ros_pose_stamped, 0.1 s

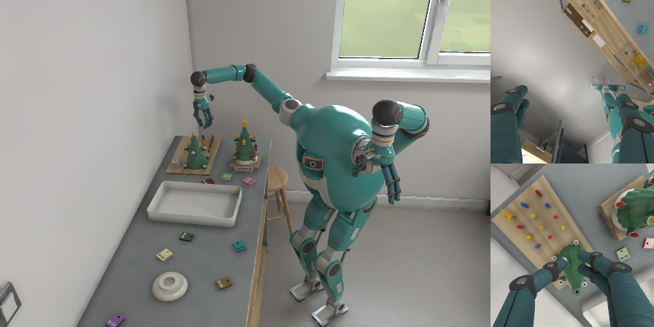R 381 -525 195, -1 4 -100, -31 95 4, 15, tips 0 -17 146, 12 15 147, -12 15 147. L 358 513 434, 0 0 -100, 0 -100 0, 126, tips 0 75 145, 12 -74 147, -12 -74 147. Base. Camera 1214 1164 1180, -45 -71 -55, -84 55 -3
right_pose: {position: {x: 0.3811, y: -0.5251, z: 0.1953}, orientation: {x: 0.156, y: -0.988, z: -0.020, w: 0.004}}
right_gripper: {position: 0.0152}
right_thumb: {thumb_x: 0.0000, thumb_y: -0.0171, thumb_z: 0.1456}
right_index: {index_x: 0.0115, index_y: 0.0152, index_z: 0.1466}
right_middle: {middle_x: -0.0115, middle_y: 0.0152, middle_z: 0.1466}
left_pose: {position: {x: 0.3582, y: 0.5125, z: 0.4343}, orientation: {x: 1.000, y: 0.001, z: 0.000, w: 0.001}}
left_gripper: {position: 0.1261}
left_thumb: {thumb_x: 0.0000, thumb_y: 0.0751, thumb_z: 0.1454}
left_index: {index_x: 0.0115, index_y: -0.0741, index_z: 0.1465}
left_middle: {middle_x: -0.0115, middle_y: -0.0741, middle_z: 0.1465}
base: {forward: 0.0000, left: 0.0000, turn_left: 0.000}

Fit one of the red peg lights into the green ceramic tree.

right_pose: {position: {x: 0.3824, y: -0.5492, z: 0.1877}, orientation: {x: 0.160, y: -0.987, z: -0.016, w: 0.003}}
right_thumb: {thumb_x: 0.0000, thumb_y: -0.0170, thumb_z: 0.1456}
right_index: {index_x: 0.0115, index_y: 0.0156, index_z: 0.1470}
right_middle: {middle_x: -0.0115, middle_y: 0.0156, middle_z: 0.1470}
left_pose: {position: {x: 0.3581, y: 0.5126, z: 0.4343}, orientation: {x: 1.000, y: 0.001, z: 0.000, w: 0.000}}
base: {forward: -0.0001, left: 0.0000, turn_left: 0.000}
